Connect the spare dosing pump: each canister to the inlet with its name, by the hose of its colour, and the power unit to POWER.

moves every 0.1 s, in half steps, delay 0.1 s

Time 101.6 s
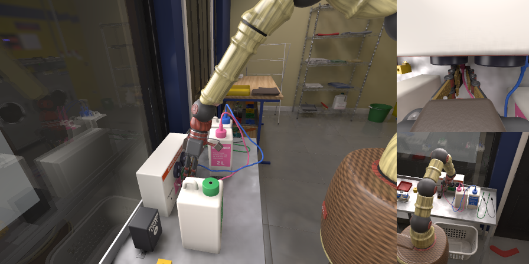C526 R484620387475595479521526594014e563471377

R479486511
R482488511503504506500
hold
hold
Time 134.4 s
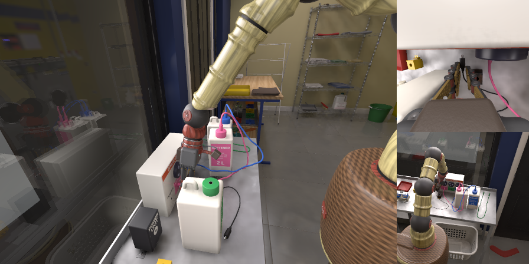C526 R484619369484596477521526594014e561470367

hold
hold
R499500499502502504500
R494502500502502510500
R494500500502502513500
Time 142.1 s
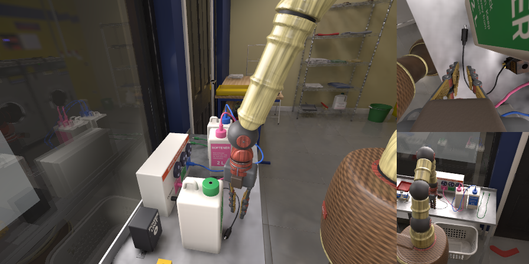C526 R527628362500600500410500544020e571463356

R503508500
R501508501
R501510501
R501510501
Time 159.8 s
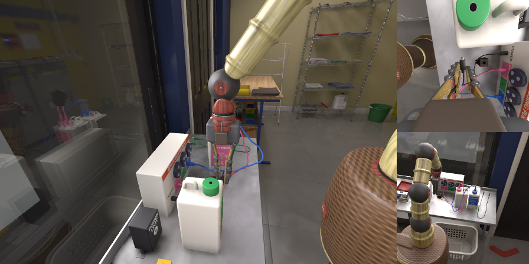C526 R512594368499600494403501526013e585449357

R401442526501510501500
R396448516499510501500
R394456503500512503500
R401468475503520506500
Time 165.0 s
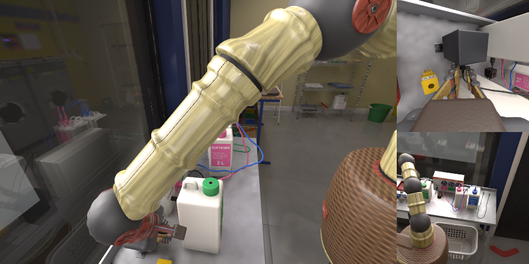C526 R470621336507586551518449584013e545494322

R503494500499500501500
R508498500500500500500
R508498500500500500500
hold
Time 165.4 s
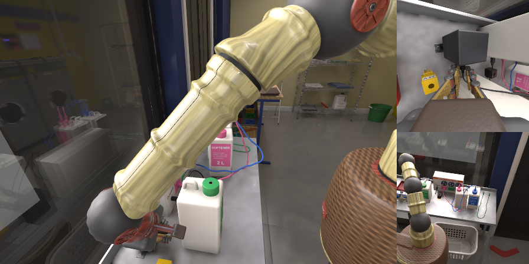C526 R470621336507586551518449584013e545493322

R508498500
hold
R504496501500500500500
hold
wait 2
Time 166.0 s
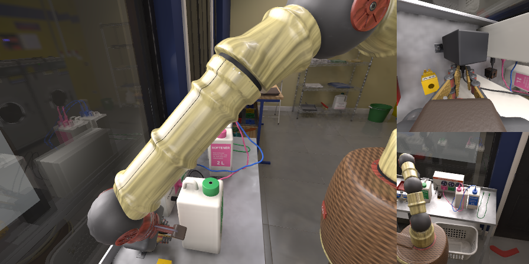C526 R470621336507586551518449584013e545493322

R504496501
hold
hold
hold
R504496501500500500514
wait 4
R501496501
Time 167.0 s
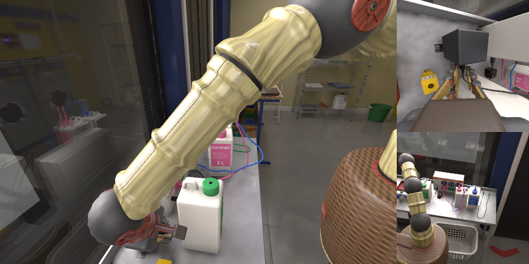C526 R470621337507586551518449584020e545493322

hold
hold
hold
hold
R511472485499500499500
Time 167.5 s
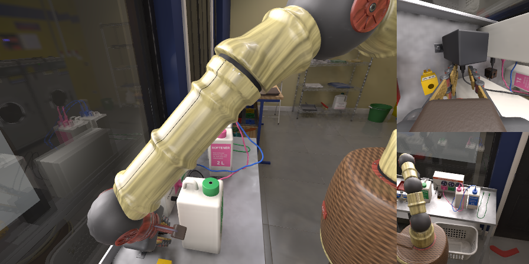C526 R470621337507586551518449584028e545494322

R517448470499502499500
R512416457494502503500
R508398459490502505500
R496384469485500508500
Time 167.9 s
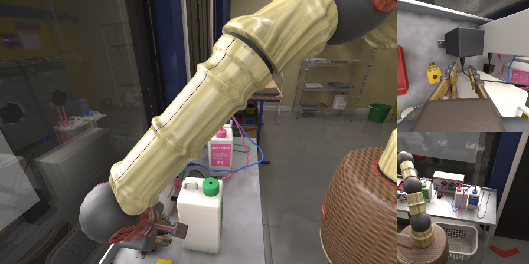C526 R472610330506587548519451585028e551483320

R491384483481502509500
R492388512476502511500
R495392538475500512500
R503402565475498512500
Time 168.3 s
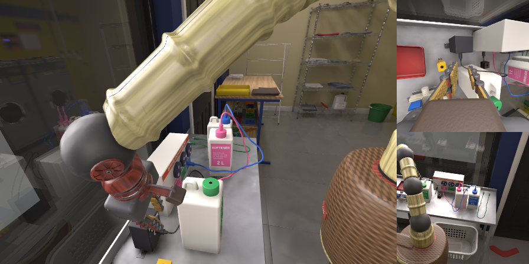C526 R470587329500593536523465591028e561466328

R506412579475498512500
R510424590475500512500
R510434596475500512500
R514448603481500509500
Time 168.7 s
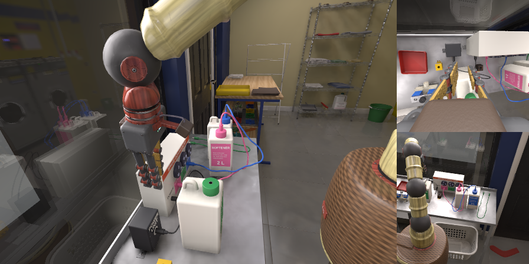C526 R470570345490598518524484596028e573454342

R520462608489502506500
R523478611494504503500
R523488614
R525496615497502500500
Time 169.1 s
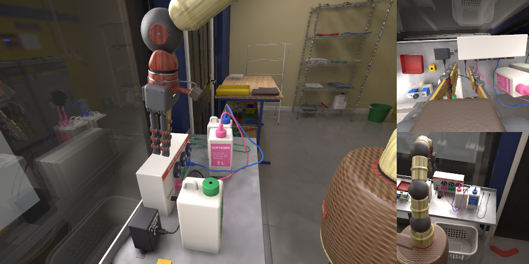C526 R474564367486599510526494596028e579450353

R525498615497504500500
R526498616497504503500
R528498615499504501500
R528498615499504501500
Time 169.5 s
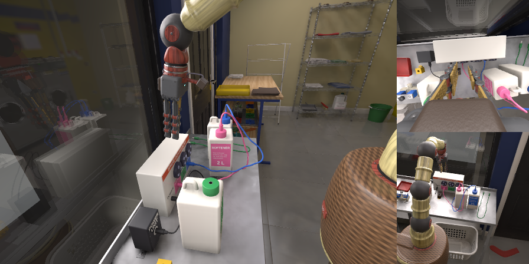C526 R478564391485599508528497596028e581450363

R525498615499504501500
R525500615497504503500
R525500615
R526498613497504503500
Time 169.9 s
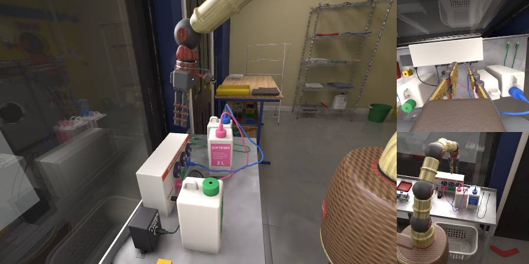C526 R482565412485599506530499595028e582451370

R526498613
R526498613497504503500
R525500615
R525500615499504501500
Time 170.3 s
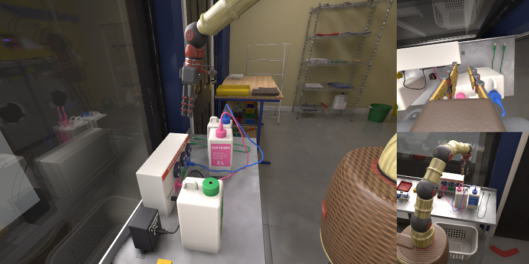C526 R487565439483598504533502594028e582456385

R525504612499504501500
R523512611497504503500
R523524608499504504500
R521542601497504503500
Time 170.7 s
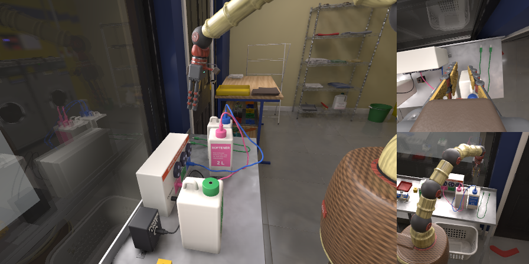C526 R491567459482598502535504594028e581461395

R518562590497504503500
R513582572497504503500
R508596551497504503500
R503604532497502503500
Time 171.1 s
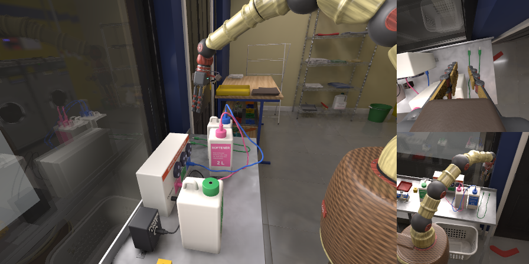C526 R495582480480598499537509592028e578477411

R501608520496502504500
R499612513494504503500
R496610510494504503500
R493602505
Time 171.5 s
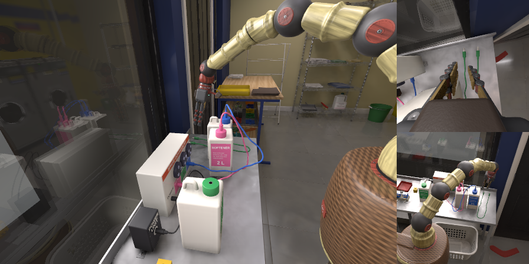C526 R495605486479598495539513591028e574492419

R490586502
R490566496
R491546495
R494522495
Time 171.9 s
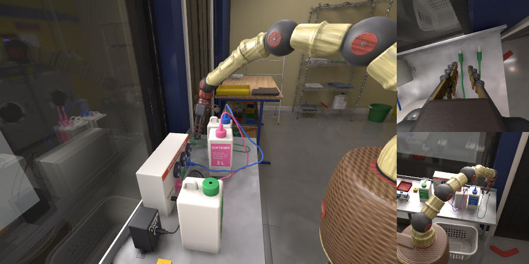C526 R493621487478597494540514591028e571501422

hold
R501496496
hold
hold
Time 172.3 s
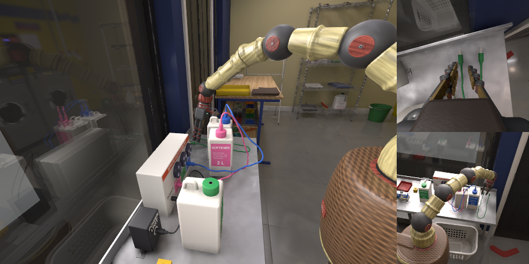C526 R493624486478597495540514591028e570504422

hold
R500496494
hold
hold
hold
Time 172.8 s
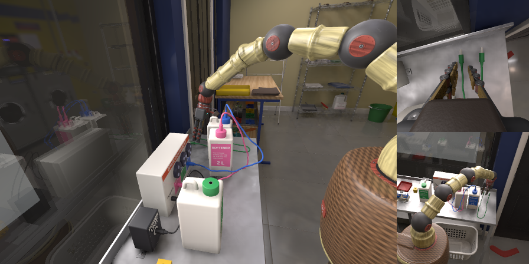C526 R492624486478597495540514591028e570503422

R498496496
R496500496
R493502496501500501500
R491502495
R491502495
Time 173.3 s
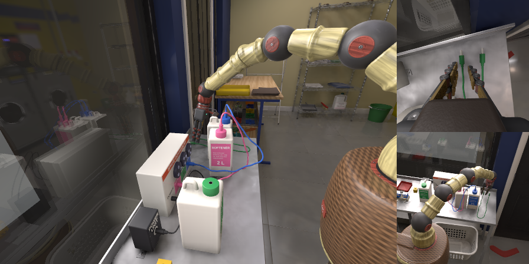C526 R491625486477597495539514591028e570504422

R493504496
R497506497
R499506499
R500504497
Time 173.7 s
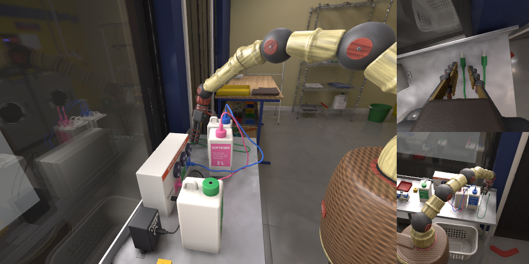C526 R490627485477597495539514591028e569507422

R500506497
R498506496
R498508496
R498506496
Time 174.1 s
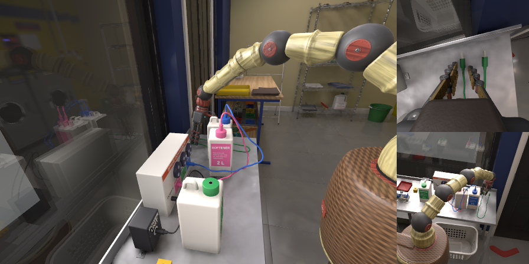C526 R489629485477597495539514591028e568508422

R500506497
R500506497
R503496497
hold
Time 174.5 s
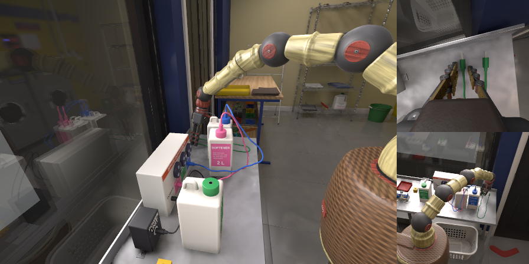C526 R489630485477597496540513591027e568509422

hold
hold
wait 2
R501496499499500501472
hold
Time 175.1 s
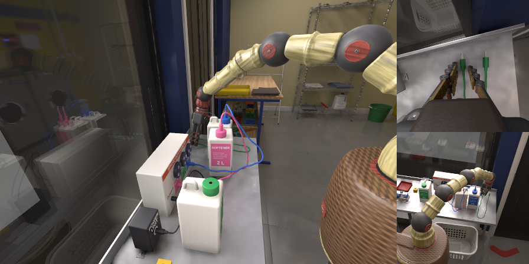C526 R489630485477597495540514591028e568509422

hold
hold
hold
hold
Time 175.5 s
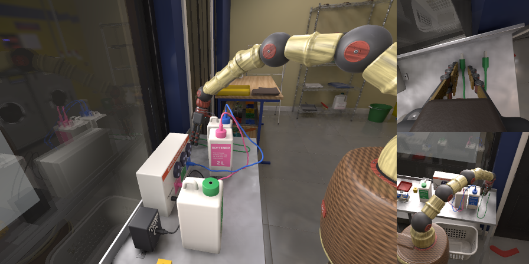C526 R489630485477597494539515591020e568509422

hold
R501494496
hold
hold
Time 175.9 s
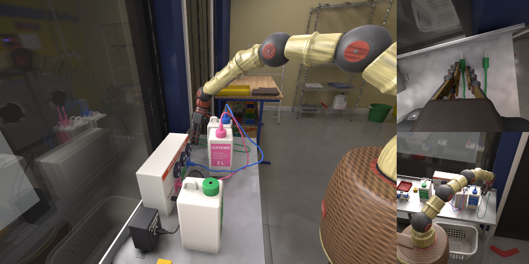C526 R489630485477597495539515591014e568509422

hold
hold
hold
hold
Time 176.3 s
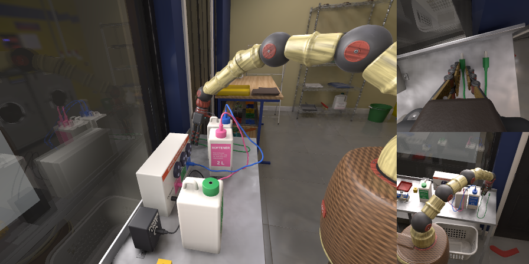C526 R489630485477597494539515591014e568509422

R508468500503492500500
R514438499504482498500
R518404498507474498500
R518392492506468497500
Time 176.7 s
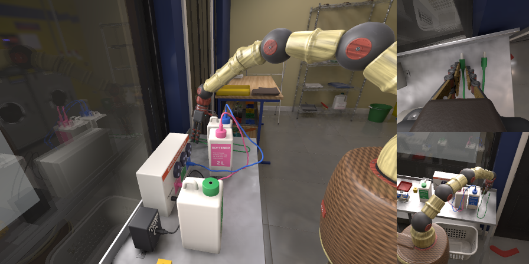C526 R490625486477597495534513593014e569504422

R509382487506466497500
R499384477506466497500
R491392457507464498500
R489402438507462498500
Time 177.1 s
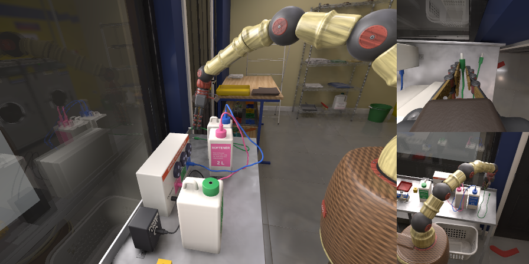C526 R492600483480598495509507599014e573487415

R492422420504454498500
R495440408503444500500
R498460401503438500500
R497468397503438500500
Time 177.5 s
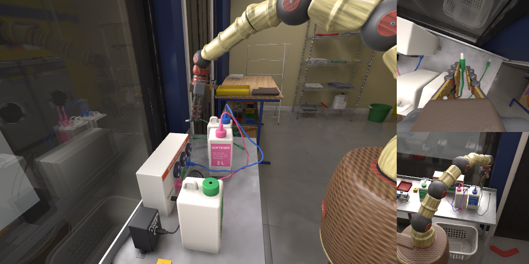C526 R490585467482598492474503597014e575474405

R497474394503440500500
R497476394501440501500
R497480391501446501500
R495482390500456500500
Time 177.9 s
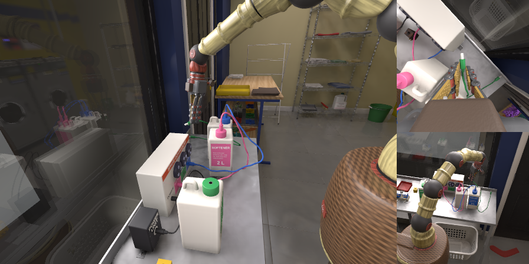C526 R489581448485598488440501580014e575468397

R493486386500472500500
R492492384499486501500
R491494383499494501500
R492498384497496500500
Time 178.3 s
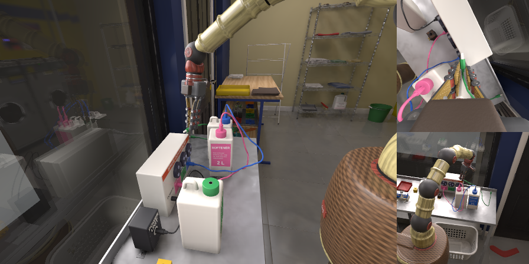C526 R487579425487598486424499565014e576461385

R496504388499500499500
R508514391500508500500
R522528401502528504500
R536536416505548507500
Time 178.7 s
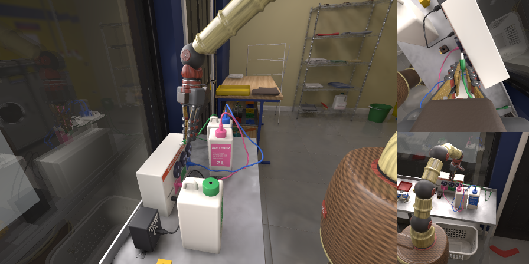C526 R487582399487598487426499567014e579455371

R541546443505560507500
R537548466504562504500
R528548487506560503500
R519544503506560503500
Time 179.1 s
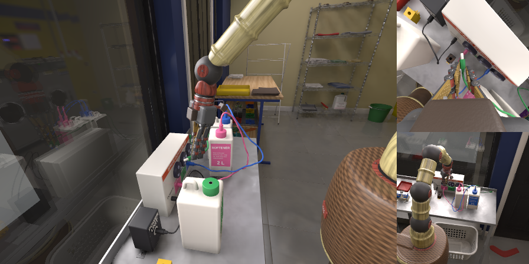C526 R494590388480598496454494589014e583453365

R515540511506560503500
R515538516507560501500
R514548526506554500500
R509560538506546500500
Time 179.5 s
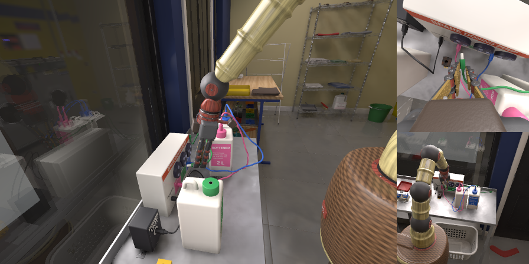C526 R497599390481598509495490599014e581455363

R501566547506534500500
R491564546504524501500
R487554532
R489542517501504501500
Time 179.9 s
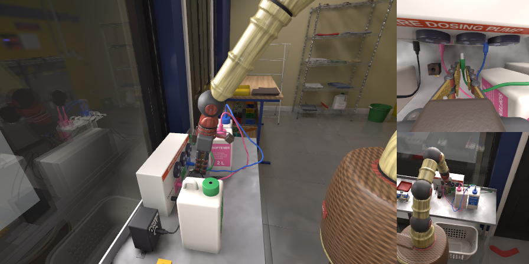C526 R496613398485597517520487597014e572464367

R495522506
hold
hold
hold
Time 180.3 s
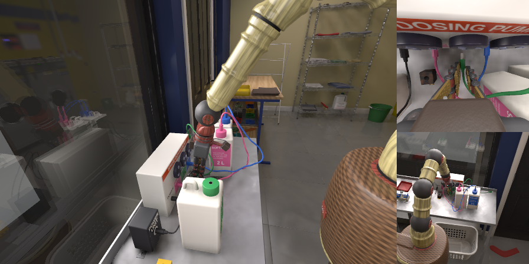C526 R494619400485597518522486597014e569469368

hold
hold
R502498504
R503496506
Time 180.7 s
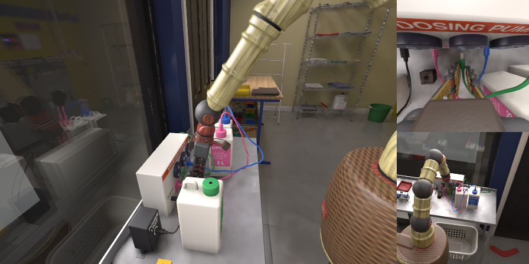C526 R494619400484597517522486597014e569469368

hold
R503496503
hold
hold
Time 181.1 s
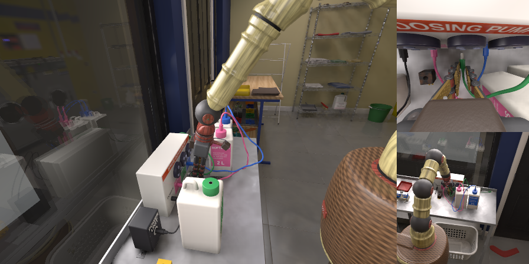C526 R494619401484597517522486597014e569469369

hold
R497496500
R493496502
R490496502
R490496502
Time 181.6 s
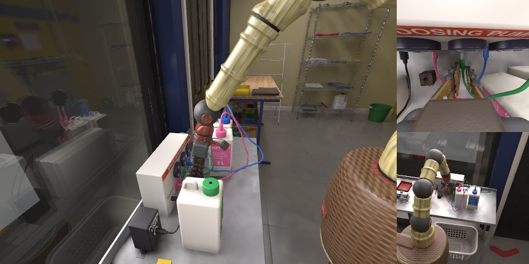C526 R493619401485597517522486597014e568470369

R492496503
R492498503
R493498505
R492496503
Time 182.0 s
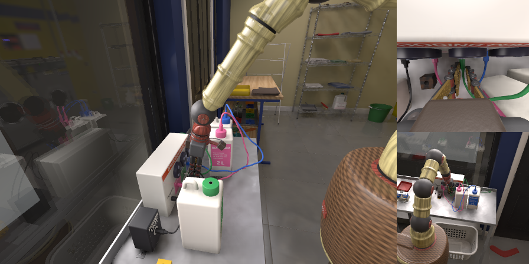C526 R491619401485597517522486597014e567471369

R490494505
R489492503
R490492505
R492492503
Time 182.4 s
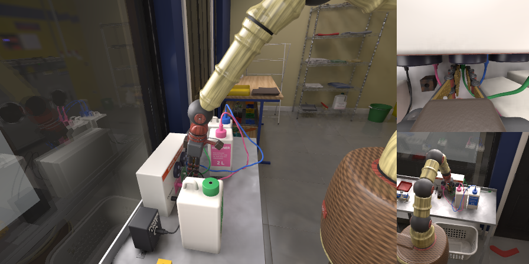C526 R489619401486597517522486597014e565472369

hold
hold
hold
hold
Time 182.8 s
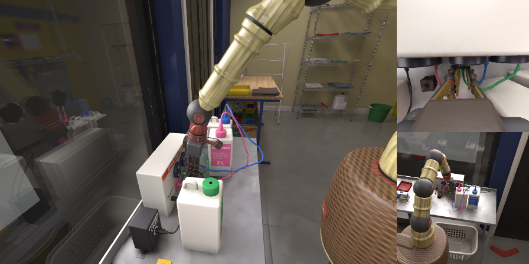C526 R489619402486597517522486597014e565472369

hold
R487492505502500507500
R483490506
R480488507503498508500
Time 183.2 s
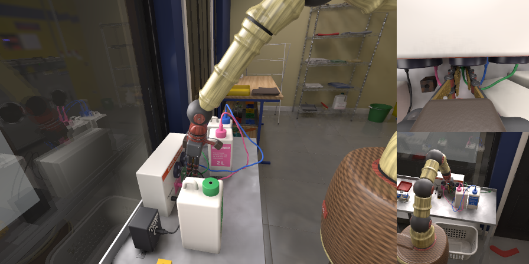C526 R488619402484597517522486597014e565472369

R480486507503498508500
R480486507
hold
hold
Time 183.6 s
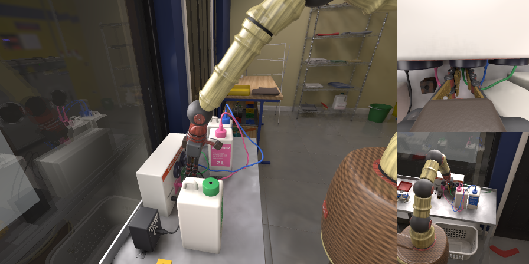C526 R488619402484597518521486597014e565472369

R479488508502500510500
R478490507502500513500
hold
hold
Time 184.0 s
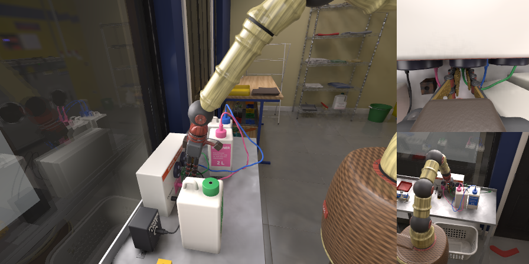C526 R487620402482597518522486597014e565472369

hold
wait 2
R478486507502500510500
R472486507
R468484509503500511500
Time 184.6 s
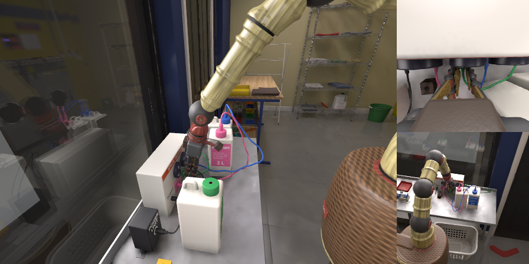C526 R487620402481597518522486597014e565472369

R465482509
hold
hold
R472482510
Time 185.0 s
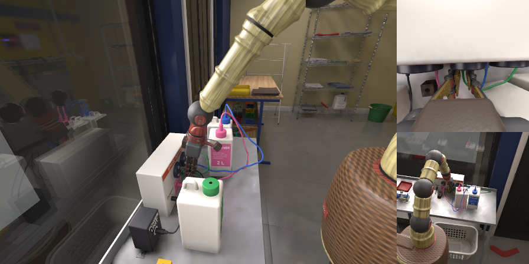C526 R486620402481596518523486596014e564473369

hold
hold
R482486508502498507500
R492490503502500504500
R501496501500500503500
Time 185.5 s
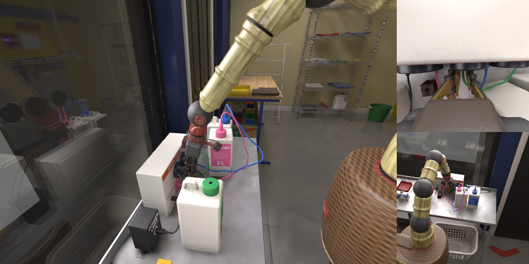C526 R486620402481597518523486596014e565473369

R508500500500500500500
R511502499
hold
hold
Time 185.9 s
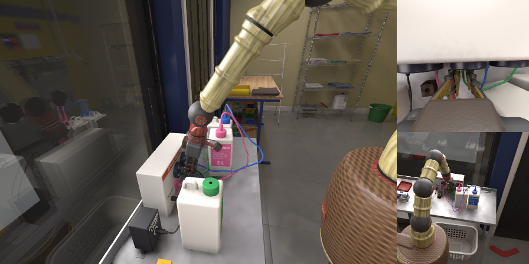C526 R486620402480596519523486596014e565472369

R506494500500500500500
hold
hold
hold
R506494500500500500514
